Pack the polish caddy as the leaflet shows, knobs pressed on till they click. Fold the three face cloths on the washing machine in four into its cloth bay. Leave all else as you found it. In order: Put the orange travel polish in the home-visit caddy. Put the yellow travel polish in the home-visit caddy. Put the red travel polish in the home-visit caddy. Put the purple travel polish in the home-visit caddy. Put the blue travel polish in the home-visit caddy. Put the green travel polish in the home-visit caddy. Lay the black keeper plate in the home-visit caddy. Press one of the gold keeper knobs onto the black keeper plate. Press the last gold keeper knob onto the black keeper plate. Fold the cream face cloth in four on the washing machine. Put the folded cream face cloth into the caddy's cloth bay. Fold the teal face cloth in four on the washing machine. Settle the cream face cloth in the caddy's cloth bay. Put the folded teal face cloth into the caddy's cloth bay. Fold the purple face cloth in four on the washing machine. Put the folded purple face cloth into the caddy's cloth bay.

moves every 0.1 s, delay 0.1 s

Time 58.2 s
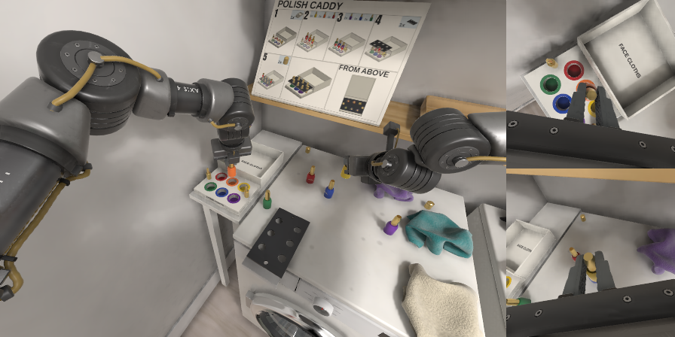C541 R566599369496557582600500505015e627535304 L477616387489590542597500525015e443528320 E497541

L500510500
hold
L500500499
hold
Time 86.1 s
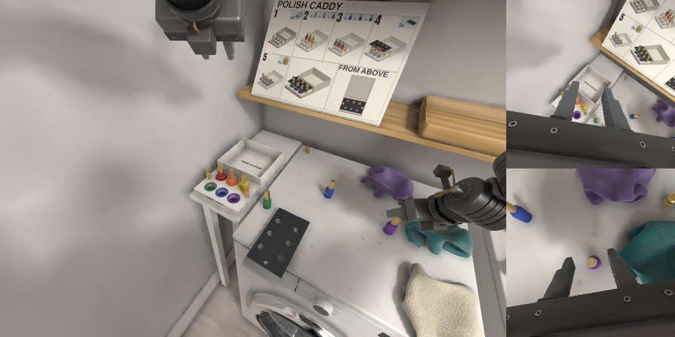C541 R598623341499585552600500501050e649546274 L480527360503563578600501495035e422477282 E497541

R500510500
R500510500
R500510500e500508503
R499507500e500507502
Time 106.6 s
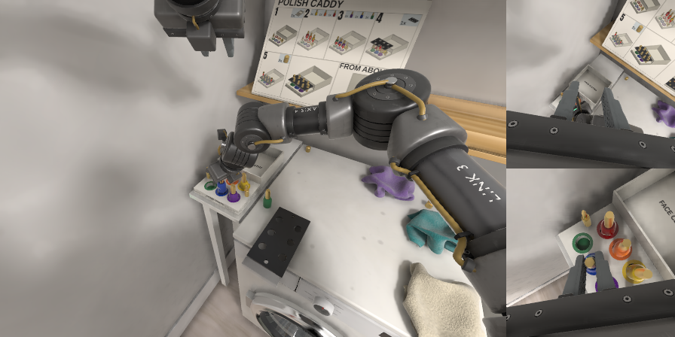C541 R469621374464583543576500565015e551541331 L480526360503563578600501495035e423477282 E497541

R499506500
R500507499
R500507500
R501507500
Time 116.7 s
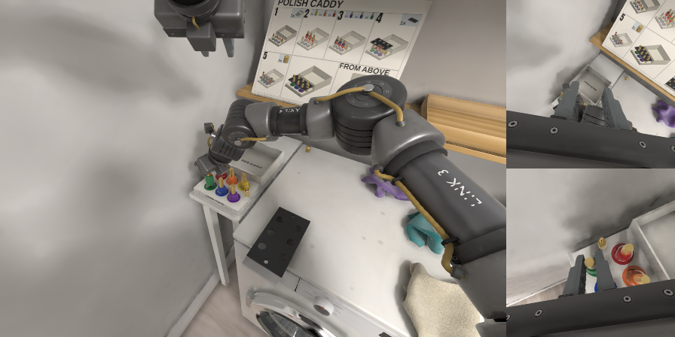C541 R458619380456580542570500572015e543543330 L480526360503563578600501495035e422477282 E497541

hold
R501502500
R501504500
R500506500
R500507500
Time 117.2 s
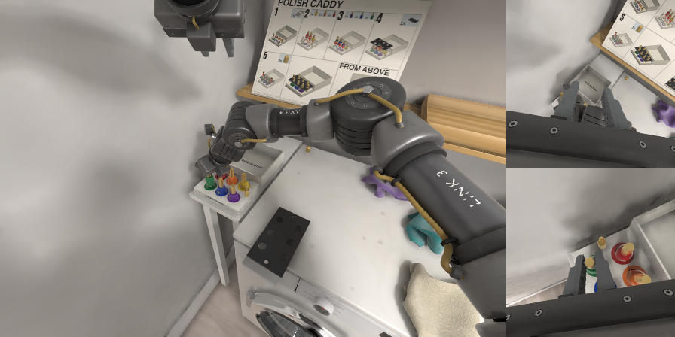C541 R458620380456580542570500572015e543544330 L480526360503563578600501495035e422477282 E497541

R500507500
R500507500
R500506500
R500506499
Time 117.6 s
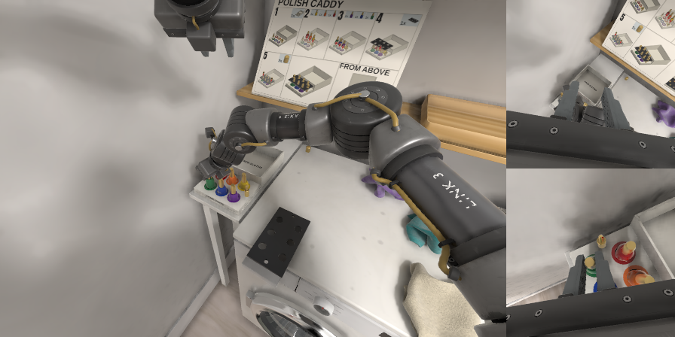C541 R458623380456580542570500572015e543546330 L480526360503563578600501495035e423477282 E497541

R500506499
R500506500
R500504500
hold
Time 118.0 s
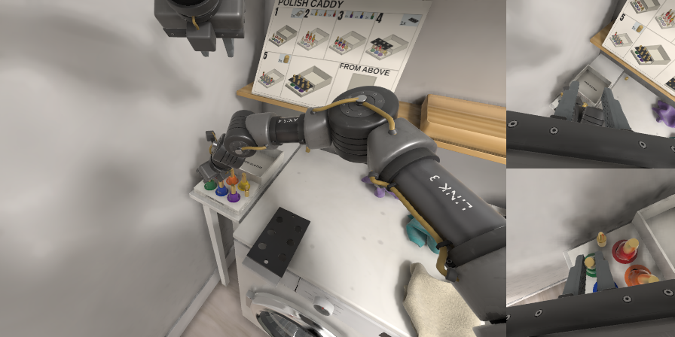C541 R458626380456580542570500572015e543548331 L480526360503563578600501495035e423477282 E497541

hold
hold
R500500500500500500516
hold
hold
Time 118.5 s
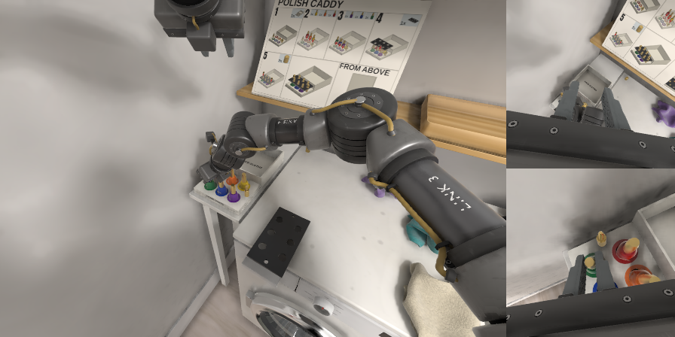C541 R458626380456580542570500572015e542548331 L480526360503563578600501495035e423477282 E497541

hold
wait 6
R501494500
R500488500
R500484500
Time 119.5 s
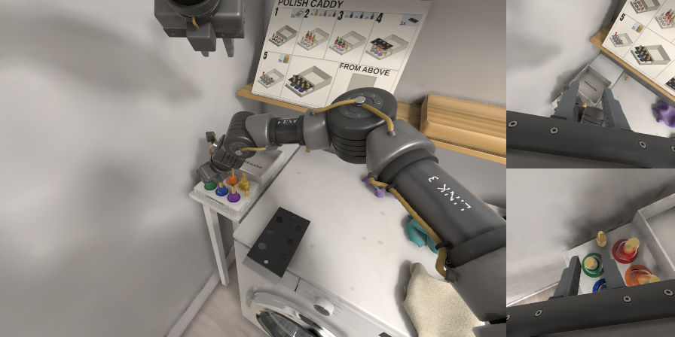C541 R458626380457580542570500572031e543548331 L480526360503563578600501495035e423477282 E497541

R500485499
R500485499
R501485499
R504483497
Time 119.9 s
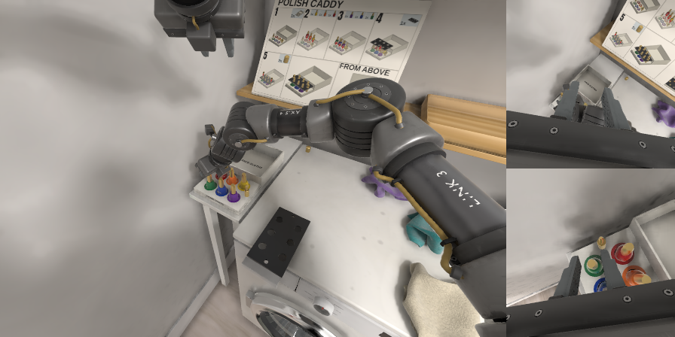C541 R458620380456580542570500572031e543544330 L480526360503563578600501495035e423477282 E497541

R507480494
R509478492
R511479491500501500513
R518486487499506499500e512482498
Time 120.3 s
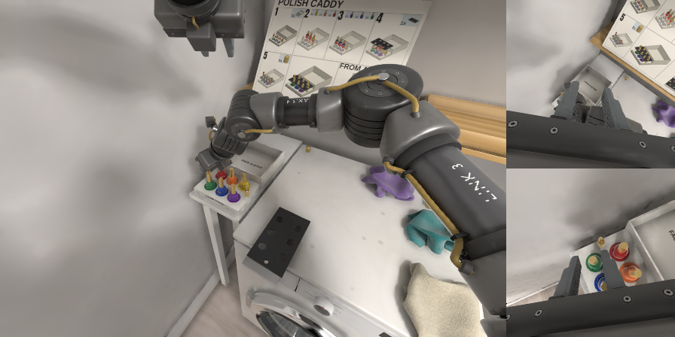C541 R460612378456580542570500572031e547538330 L480526360503563578600501495035e423477282 E497541

R525495483497513499527e511485498
R529501481496517498500
R530502480496518498515
R530501480497518498500
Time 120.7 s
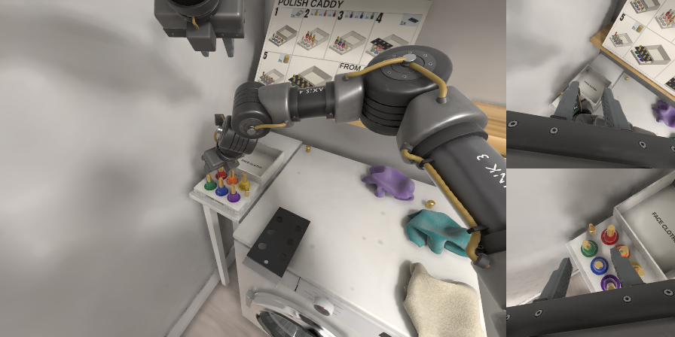C541 R469609372464581546579501561058e552532329 L480526360503563578600501495035e423477282 E497541

R529502480497518498514
R529501480496518498500
R530501479496519498513
R531501479496519498500
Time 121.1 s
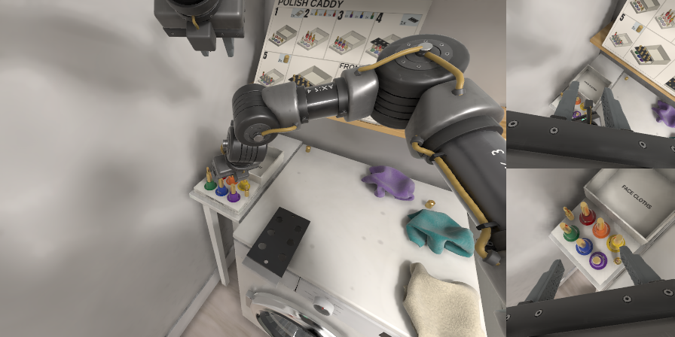C541 R482609364479584549593502537091e554528328 L480526360503563578600501495035e423477282 E497541

R530502479496519498513e496483494
R530502479496518498500e492474490
R529502478497518498500e491474489
R526504477497518499500e491481491
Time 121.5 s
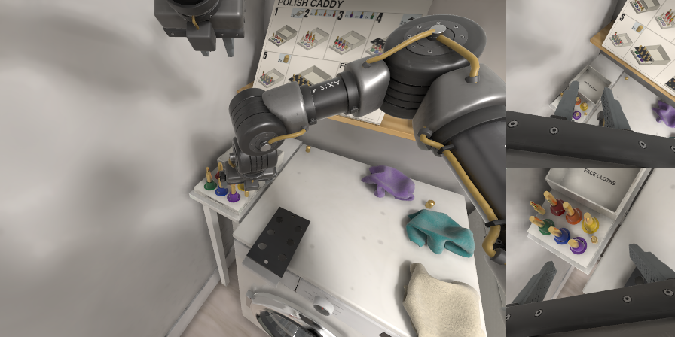C541 R493610356491587549599501516110e552523326 L480526360503563578600501495035e422477282 E497541

R522508478496518500500e488486492
R520510478495518500500e489491495
R519511478496518500500e489493495
R518511477496518501500e488493494
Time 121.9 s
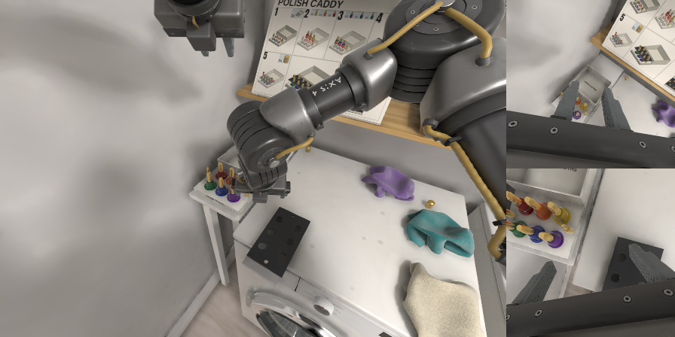C541 R502612348504589546600501491110e549516323 L480526360503563578600501495035e423477282 E497541

R519511477496518501500e492495496
R518509477496518501500
R519510477496518501500
R519511477496518501500
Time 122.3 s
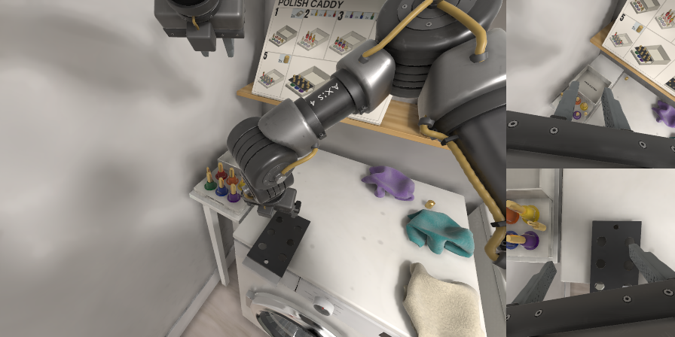C541 R510617339513591539594501467110e546515322 L480526360503563578600501495035e423477282 E497541

R518510479496517500500e497500499
R511506485498511500500
R504502494
hold
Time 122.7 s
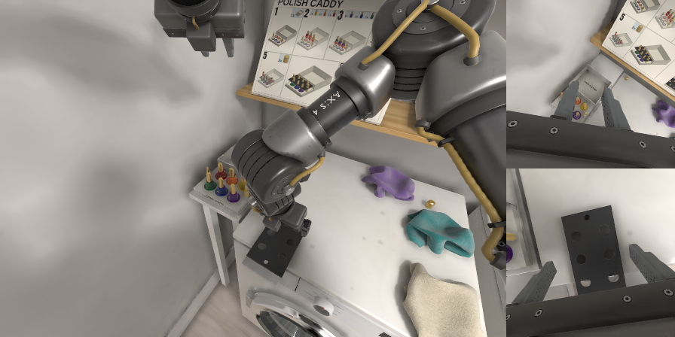C541 R516620331520593532585500447110e545515322 L480526360503563578600501495035e422477282 E497541

hold
hold
hold
R499506500
